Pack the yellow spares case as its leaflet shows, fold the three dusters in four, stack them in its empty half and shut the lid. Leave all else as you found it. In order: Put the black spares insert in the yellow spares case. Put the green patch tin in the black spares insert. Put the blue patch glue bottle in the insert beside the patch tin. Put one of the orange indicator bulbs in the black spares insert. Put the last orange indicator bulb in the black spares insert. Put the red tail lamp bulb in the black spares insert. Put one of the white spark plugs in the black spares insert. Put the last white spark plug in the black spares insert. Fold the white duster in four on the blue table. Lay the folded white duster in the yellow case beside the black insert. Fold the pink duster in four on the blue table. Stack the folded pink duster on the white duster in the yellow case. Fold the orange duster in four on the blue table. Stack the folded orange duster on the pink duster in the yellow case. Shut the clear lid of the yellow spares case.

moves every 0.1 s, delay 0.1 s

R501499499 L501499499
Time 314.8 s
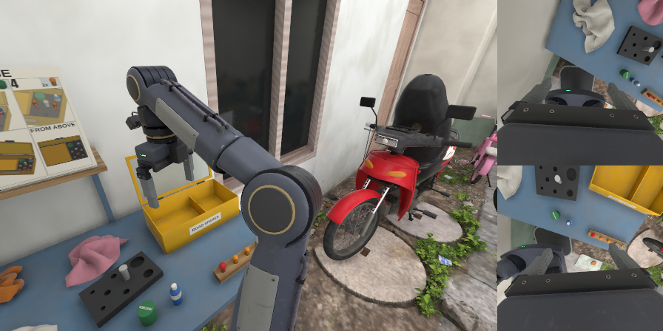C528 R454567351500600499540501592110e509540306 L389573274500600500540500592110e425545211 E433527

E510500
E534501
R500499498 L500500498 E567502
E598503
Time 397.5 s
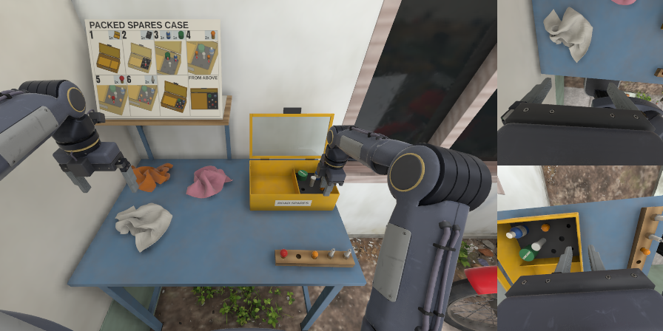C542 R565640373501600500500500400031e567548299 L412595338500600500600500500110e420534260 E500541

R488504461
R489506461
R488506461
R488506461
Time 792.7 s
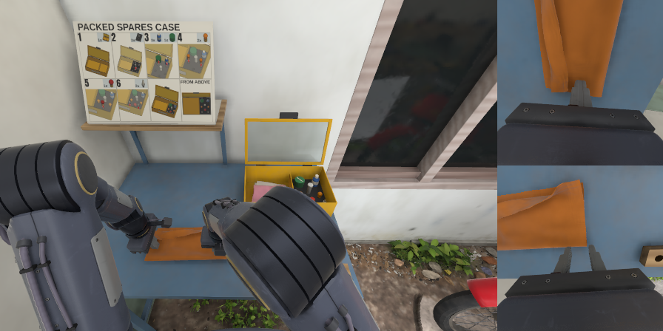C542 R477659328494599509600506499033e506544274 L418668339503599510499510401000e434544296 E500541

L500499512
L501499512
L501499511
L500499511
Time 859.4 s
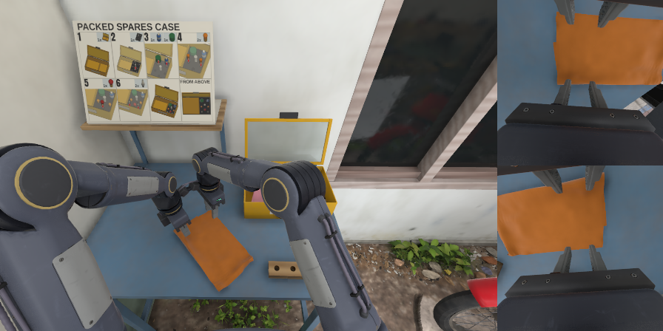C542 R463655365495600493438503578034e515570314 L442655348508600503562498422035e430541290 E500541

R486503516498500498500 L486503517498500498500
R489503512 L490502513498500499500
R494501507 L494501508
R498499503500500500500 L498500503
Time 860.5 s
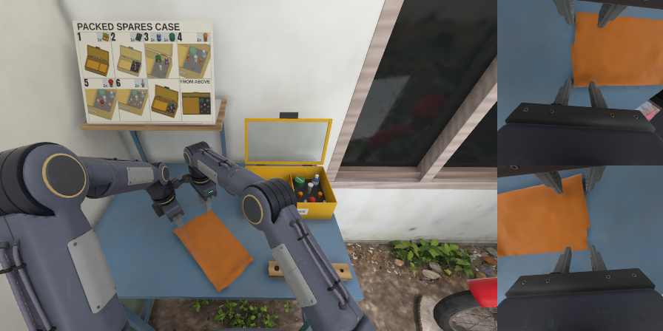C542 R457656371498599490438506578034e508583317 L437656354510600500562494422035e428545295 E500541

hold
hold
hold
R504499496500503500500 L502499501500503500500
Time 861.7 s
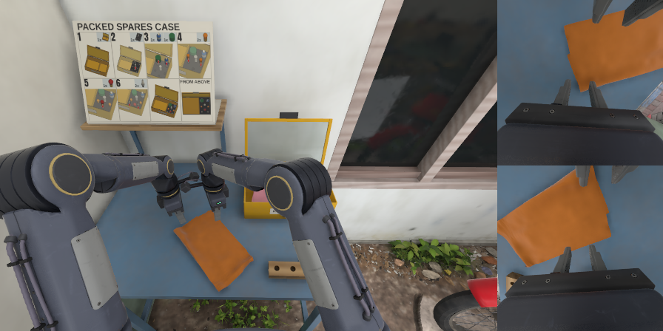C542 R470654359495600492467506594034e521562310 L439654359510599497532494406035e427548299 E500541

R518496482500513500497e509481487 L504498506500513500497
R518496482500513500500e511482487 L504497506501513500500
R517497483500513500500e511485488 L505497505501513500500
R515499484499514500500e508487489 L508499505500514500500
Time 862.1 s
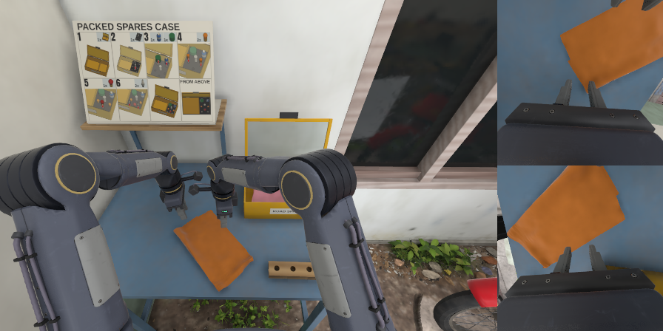C542 R477653351493600493487506599031e525553304 L441653362509600495513494401032e427550301 E500541

R512501485499515500500 L510501505500515500500
R511502487500516500500 L511502506500516500500
R511502486500515500500 L512502505500516500500
R511502486500515500500 L511501505500515500500
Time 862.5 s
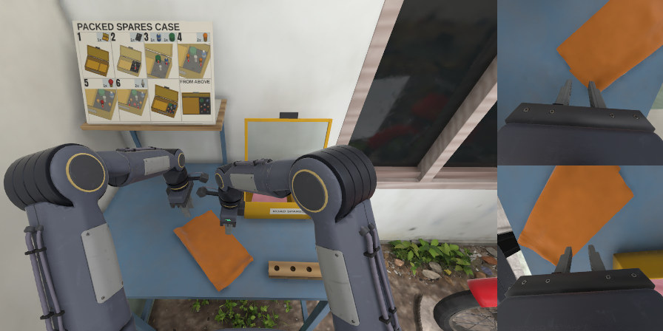C542 R482654345491599495510506599031e527549299 L445655365508599493489494401032e428552305 E500541

R511502486500516500500 L511501505500515500500
R511502486500516500500 L511502506501516500500
R511502486500516500500 L512502505501516500500
R511502486500516500500 L511501505500516500500
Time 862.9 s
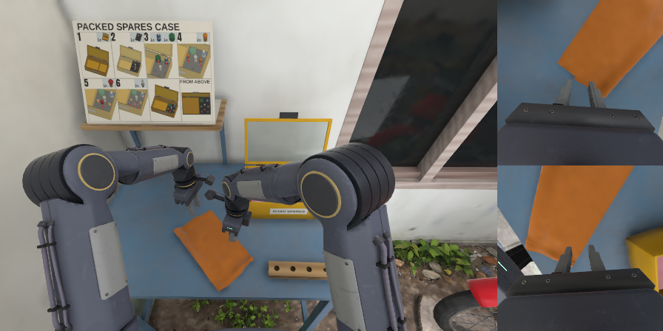C542 R487655340490599497535506594031e529545294 L450656368506600492466494406032e429555308 E500541

R511502486500515500500 L511501505500516500500
R511503487500515500500 L511502506500515500500
R511503487500516500500 L511502505500515500500e509507508
R511502486500516500500 L511502505500516500500
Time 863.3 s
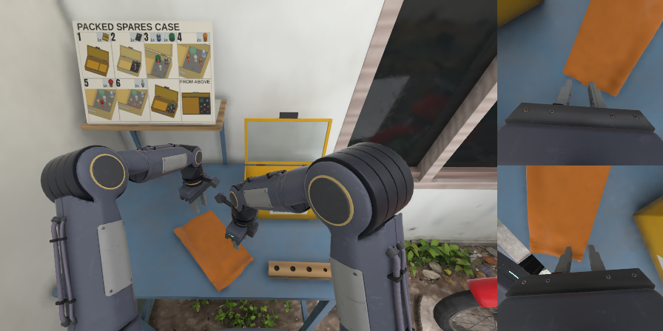C542 R491656334490599499556506583031e529541289 L455657370504599490444494417032e432558312 E500541

R511502486500516500500 L511501505501516500500
R510502486500516500500 L511501506501516500500
R510502487500514500500 L510501506500515500500
R509501489500511500500 L509501504500511500500
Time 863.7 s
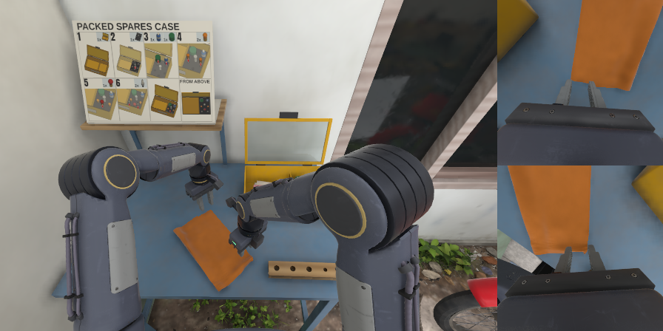C542 R496657328490599502574506567031e530539285 L459657373501599490426494433032e434561315 E500541

R506501493500508500500 L506501502500507500500
R503500496
R501500498 L501500499500501500500
hold
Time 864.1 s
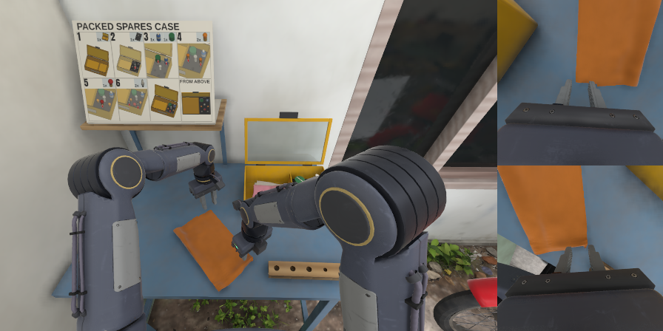C542 R497658327490599503579506561031e530538283 L461658374500599489421494439032e435562316 E500541

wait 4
R499500499
hold
hold
hold
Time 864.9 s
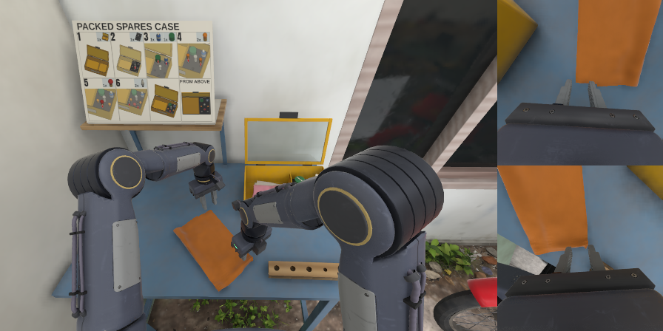C542 R497658327490599503579506562031e529538283 L461658374501599490421494438032e435562316 E500541

R500507503 L501507499
R498515506 L501515499
R498519508 L501519499
R498518507 L501517499
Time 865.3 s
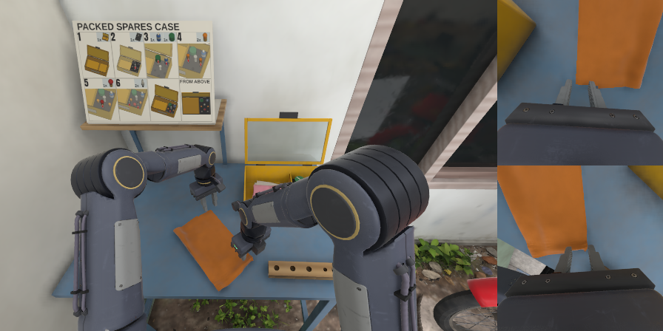C542 R496662328490599502579506562031e527541288 L461662374501599489421494438032e435564318 E500541

R499514503 L501514498
R500509500 L500509499
R501507499 L500507499
R500506499 L501506499
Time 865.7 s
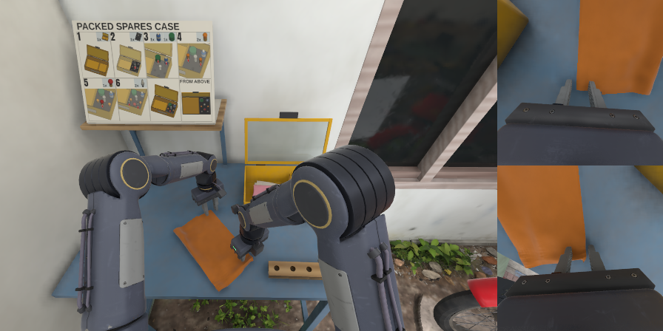C542 R496668330490599502579506562031e525544292 L461668374500599489421494438032e436567319 E500541

R500504499 L501504500
hold
hold
R500501498500500500496 L499501499500500500496
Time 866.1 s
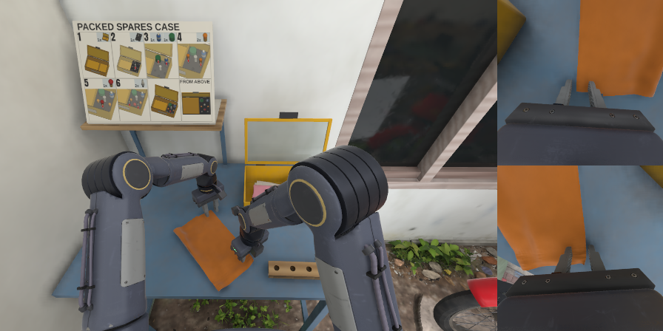C542 R496669330490599503579506562031e524545293 L461669374501599490421494438031e436567320 E500541

R499501498500500500491 L498501498500500500491
R498501497 L497501497
R497501496499500500486 L497501497500500501486
R498501497 L496501496
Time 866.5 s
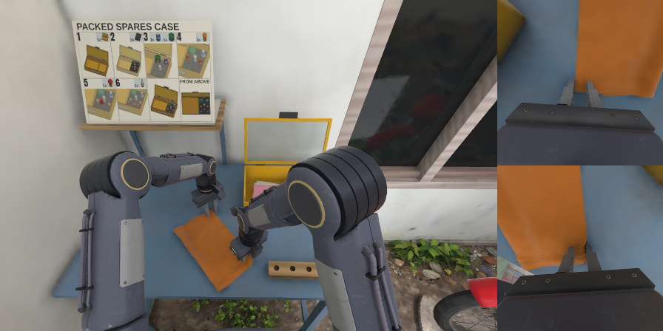C542 R495669330490600502579506561017e523545292 L460669374501600490421494439018e435567319 E500541

R498501497500500500491 L497501496500500500491
R497501496500500500491 L496501495499500500491
R497501496500500500495 L497501496500500500495
L498501497
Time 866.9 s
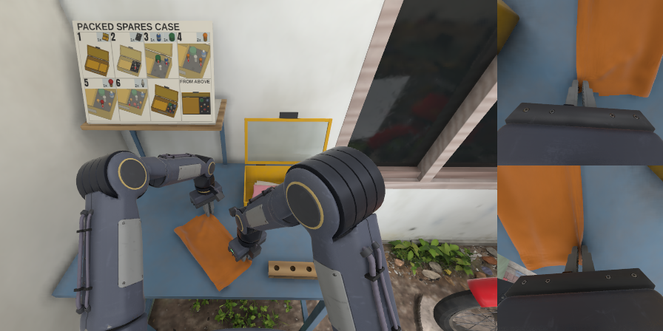C542 R494669329490600502579506561002e523545292 L459669372501600490421494439002e434566319 E500541

L499501498
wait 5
R500500498 L500500499
R500498498 L500498499
R500496498 L499495498499499500500
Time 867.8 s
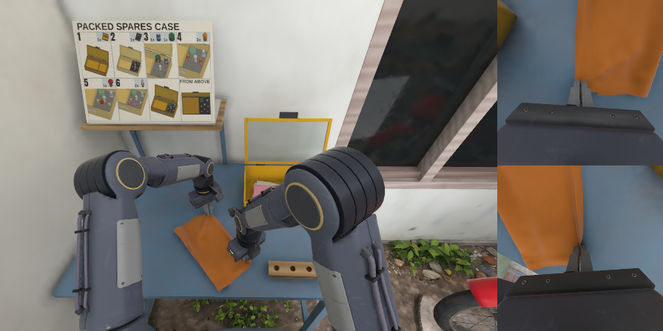C542 R494669328490600502579506561002e523545291 L459669372500600490421494439002e434566318 E500541

R500494498 L500493498
R500493498501499500500 L500492499
R500493498 L500492499
R500493498 L500493499
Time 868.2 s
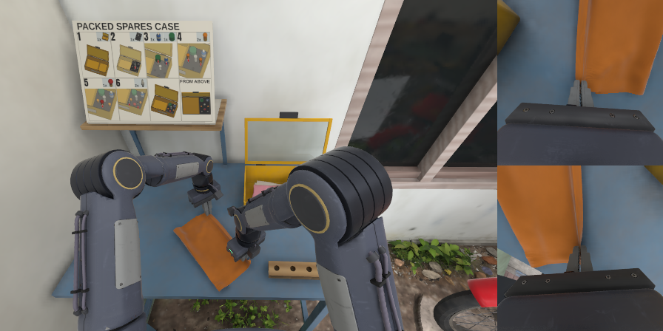C542 R493666328490599503578506562002e524543289 L458666372501599489422494438002e434564317 E500541

R500492498e499497495 L499493499500499501500
R497489497e499495492 L497489497
R495486495e500494490 L495485495
R494485494 L494483494
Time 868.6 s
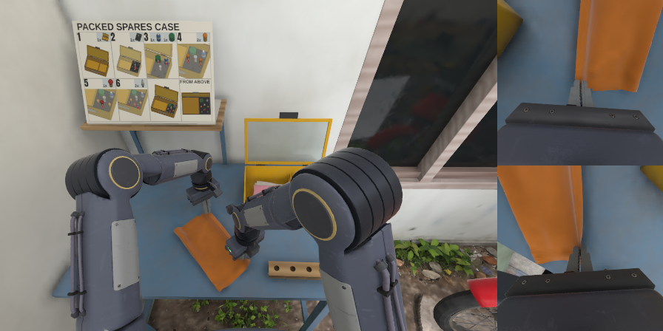C542 R492662327490599503578506562002e524541285 L457662371500599489423493437002e433562315 E500541

R494484494 L494484494
R494484494 L494485494
R494484494 L494484494
R495485494 L494484494
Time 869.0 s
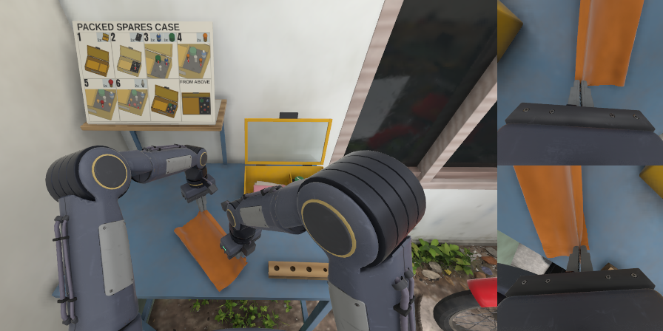C542 R489655325490599503578506562002e525538280 L454655368500599489422493437002e431557311 E500541

R495485494 L494484494
R496488495 L496488495
R497492497 L498492497
R499496498 L499496499
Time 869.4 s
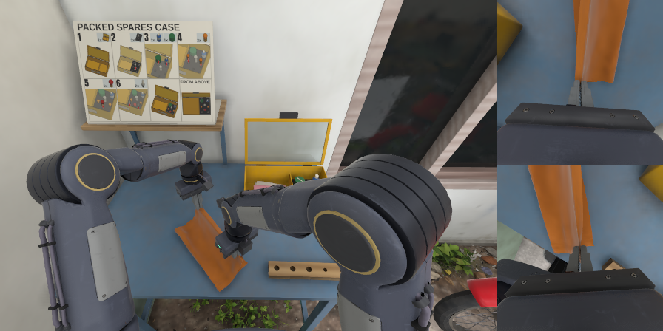C542 R487650323490599503578506562002e526536277 L452650367500599489423493437002e429555308 E500541

hold
L500499499
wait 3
R499496498 L499495498
R497491496500499500500 L497491496
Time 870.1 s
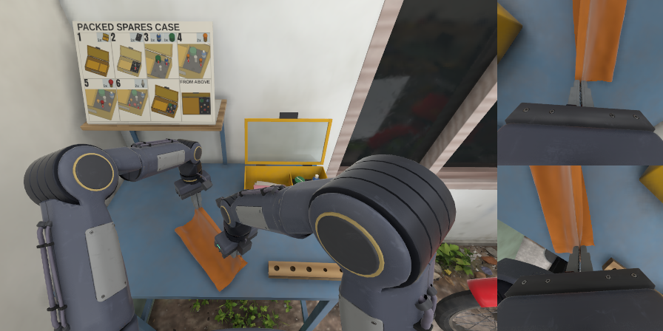C542 R487650323490599503578506562002e526536276 L452650367500599489422493437002e429554307 E500541

R495486494 L495486494501500499500
R494483493501499499500 L493483493
R494481493 L492481492501499499500
R493481493 L492480492
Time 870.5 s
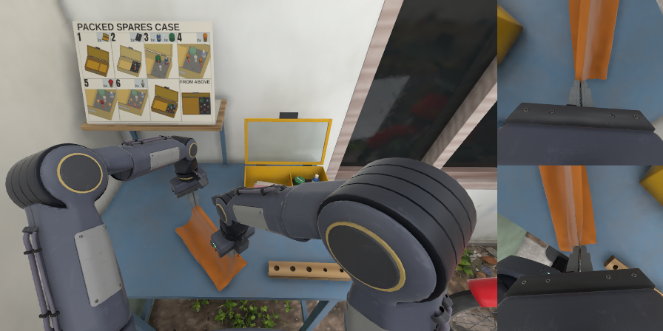C542 R484644321491600503577505563002e528534272 L449644364501599490423495437002e426550302 E500541

R493482493500500499500 L492481493
R494482493501499499500 L492481493500499500500
R494481493501499499500 L492481493501499500500
R494481494 L493481493501499499500
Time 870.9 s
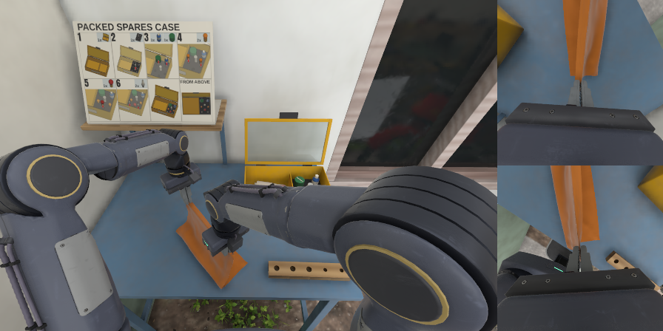C542 R481636318492600504577504564002e530533267 L445635361502600491423496436002e424546296 E500541

R496482497500499499500 L495481496
R499481501 L497481500501499500500
R501481503501499499500 L498481501501499500500
R501481503501498499500 L498481501500498499500
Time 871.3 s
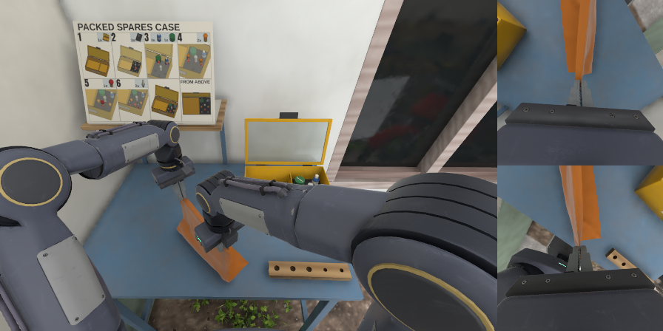C542 R479627318493600505576502565002e532532265 L443627361503600492424497435002e423544292 E500541

R500482502 L499481501
R500482502501499499500e501500495 L499481502501499500500
R500482502501499499500e501500495 L499481502501499500500
R500482503501498499500e502499498 L498482501501499499500
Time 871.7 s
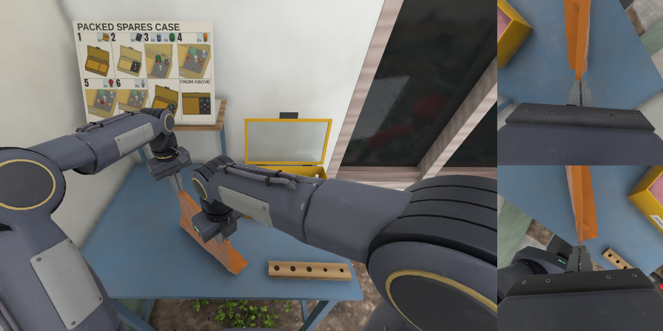C542 R479619319494600506575500567002e534531263 L442619362504600493426499433002e423543291 E500541

R501484506e501499501 L498484504501499499500
R501486508500499500500 L499486506500498500500
R502487508500499500500 L500487507
R502487508500499500500 L499487507500499500500
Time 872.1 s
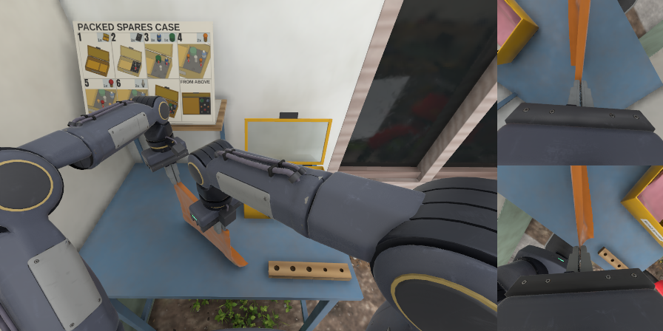C542 R479613323494600506573500568002e534531264 L441612364506600493427499432002e423544292 E500541

R501487508500498500500 L499487506500499500500
R501488508 L499488506500498501500
R501487508500499500500 L499487507
R502488508500499500500 L500488507501499500500
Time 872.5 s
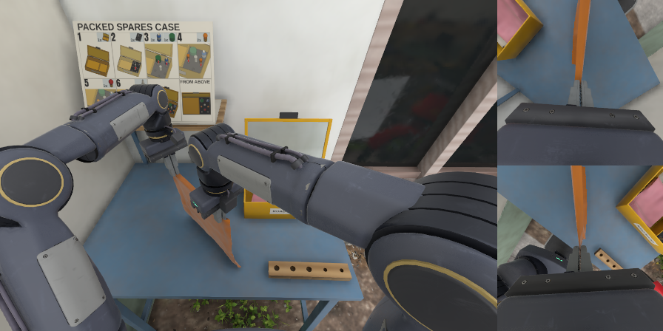C542 R479607327494600506572500570002e534532266 L441607367505600493429499430002e425545294 E500541

R502492508500499500500 L501492507501499500500
R503497508500499500500 L502497507500499500500
R504499509500499500500 L502499508500499500500
R503499509 L502499508
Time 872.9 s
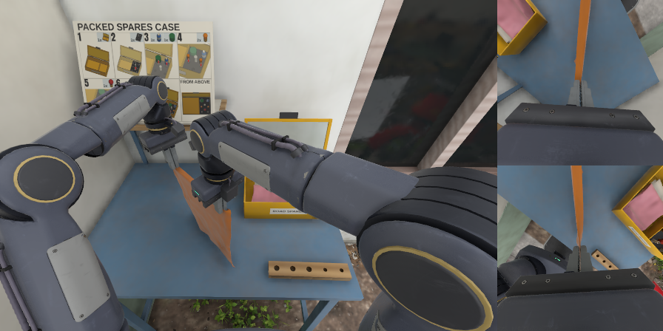C542 R480604331494600505571500571002e533532268 L441604371506600494430499429002e426547297 E500541

R503499508501499500500 L502498507
R504499508 L502498507500499500500
R504498508500499500500 L502499507
R503499508 L501499508501499500500
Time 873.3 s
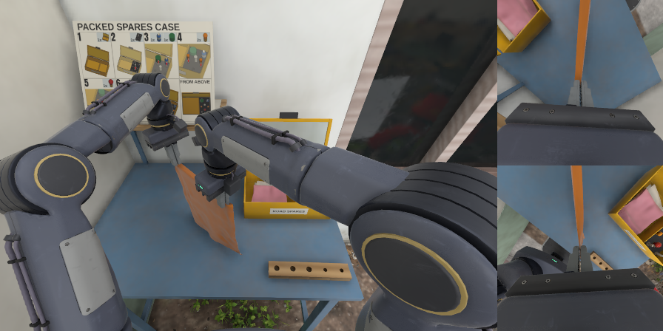C542 R481604335494600506570500572002e533533271 L441604374506600493430499428002e427549301 E500541

R502499506500499500500 L501499506
R502499504 L501499503500499501500
hold
hold
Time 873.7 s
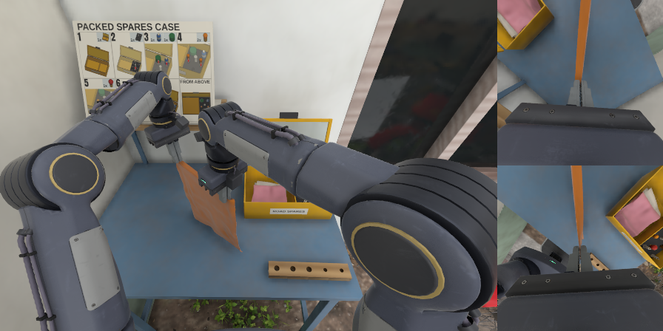C542 R482604338494600506569500573002e532534272 L442604377505600494431499427002e428550303 E500541

L500499499
hold
R501499499
hold
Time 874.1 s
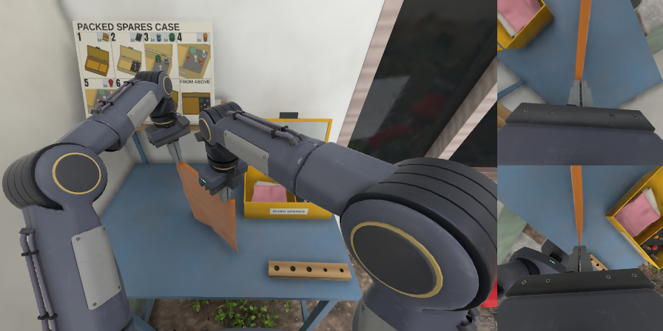C542 R482604338494600506569500572002e532534272 L442604377505600494431499427002e428550303 E500541

hold
R502499498
hold
R501499499
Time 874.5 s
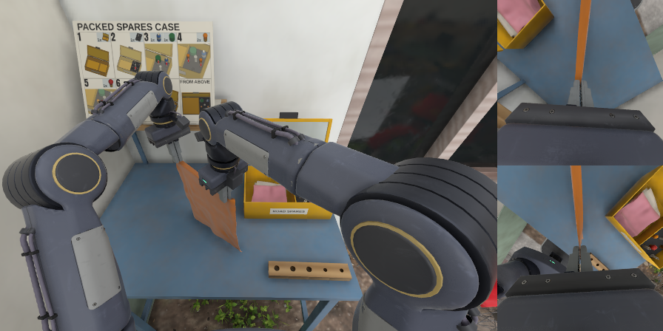C542 R482604338494600506569500572002e532533272 L442604377505600494431499427002e428550303 E500541

hold
hold
hold
hold
hold
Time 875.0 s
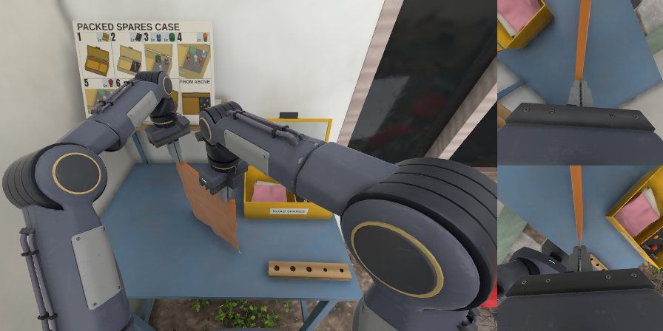C542 R482604338494600506569500572002e532534272 L442604377505600494431499427002e428550303 E500541

R501500498 L500500499
R500502498 L500501498
R500503497 L499503497
R499504497 L499504497
R499505497 L499505497
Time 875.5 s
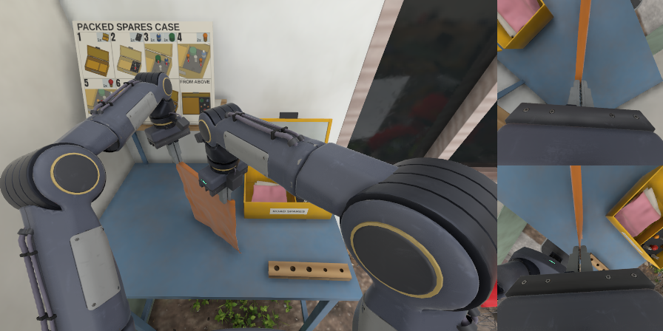C542 R482605337494600506569500572002e532534272 L441605376505600493431499427002e428550302 E500541

R499505497 L499504498
R499505497 L499504497
R499505496 L498504497
R497505494 L496504495
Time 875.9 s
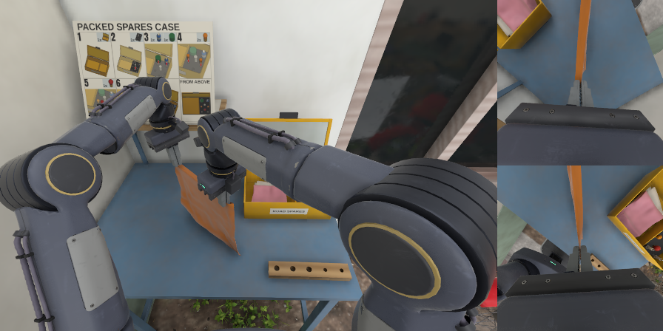C542 R481608337494600506569500572002e531534272 L440608376505600494431499427002e427550301 E500541

R495504492 L495505492
R494504491 L493505491
R494504491 L493504491
R493505491 L493504491
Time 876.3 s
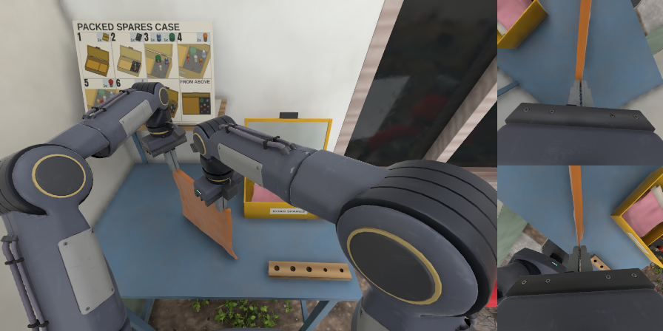C542 R478610334494600506569500572002e530534271 L438610373505600494431499427002e424548298 E500541

R493505491 L494505492
R493508490 L493507491
R492511489 L492510490
R492512489 L491511489
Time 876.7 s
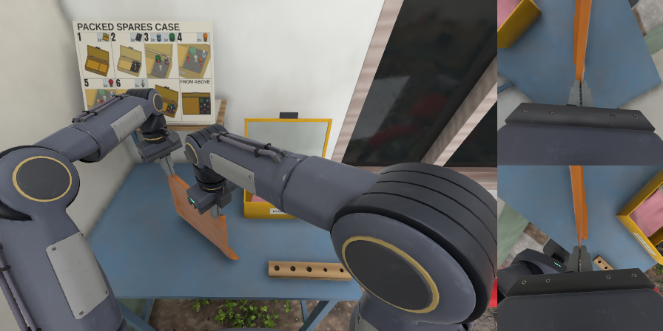C542 R475614330494600506569500572002e528534270 L434613369505600494431499427002e422546295 E500541

R492511489e491502496 L491511489
R492511489 L492512489
R492511490 L492511490
R492512489 L491511490
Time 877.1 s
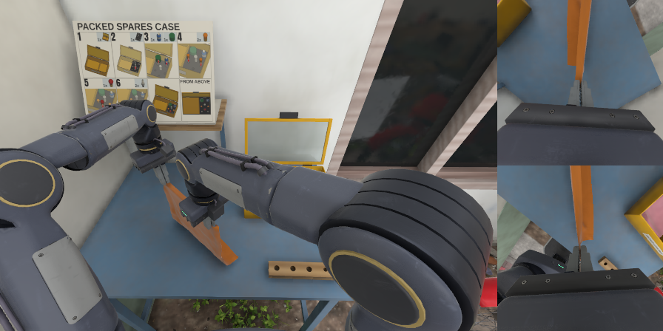C542 R471619326494600506569500572002e525534269 L430619365505600494431499427002e420545292 E500541

R492512489 L491511489
R493512489 L492511489
R493512489 L492512490
R492511490 L492511490
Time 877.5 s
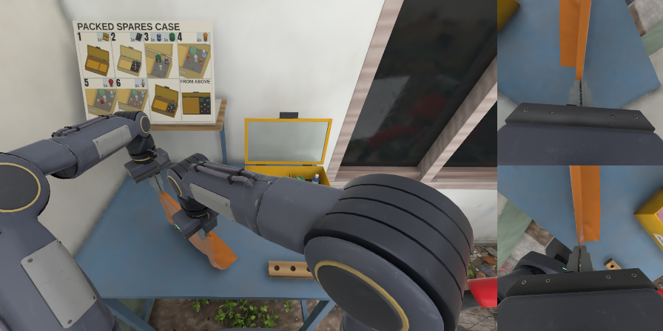C542 R467625322494600506569500572002e522535268 L426624361505600494431499427002e417544289 E500541

R492511490 L492510489
R492512489 L492511489
R492512489 L492512490
R492512489 L491512490
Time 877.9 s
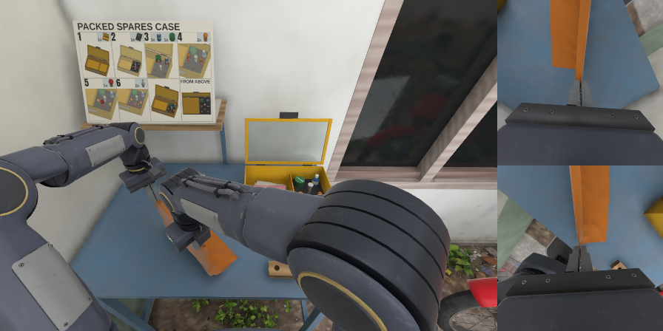C542 R463630318494600506569500572002e518536267 L422630356505600494431499427002e416544286 E500541

R492512489 L491511489
R492512489 L492511489
R492512489 L492511489
R492512489 L492511490
